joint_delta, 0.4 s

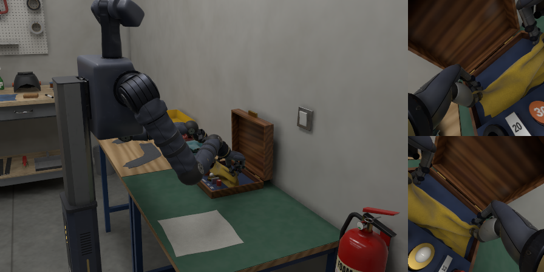R joints 27 11 -49 84 -7 -61 49, 586 -29 898, 17 1 -99, 98 8 17, 0, tips 15 33 125, 23 46 124, 6 48 125, -10 42 60, -21 40 54. L joints 17 17 -25 87 12 -50 15, 600 157 891, 16 -4 -99, -97 20 -17, 1, tips 15 -32 124, 23 -46 124, 6 -51 124, -10 -41 60, -22 -40 55. Torso joints 851. Camera -332 -1385 1607, 46 83 -31, 88 -48 1

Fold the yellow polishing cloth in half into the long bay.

R545456506320499620503500t501507498i499498499m500499499r500500500l500501499 L556468487357511580474499t500498499i499502499m500500500r500500499l501499499
